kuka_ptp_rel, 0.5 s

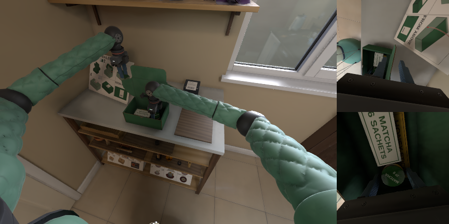R joints 64 9 -79 86 63 -94 -9, 739 189 32, 0 0 -100, 99 -13 0, 70. L joints 69 51 -58 93 77 -106 -61, 840 392 258, 1 0 -100, 99 -13 1, 34. Torso joints 767. Base. Camera 148 18 669, 70 10 -70, 15 -99 0

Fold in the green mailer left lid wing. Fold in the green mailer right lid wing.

R: PTP_REL {A1 3.71, A2 0.78, A3 3.40, A4 3.87, A5 3.84, A6 -5.33, A7 1.86}
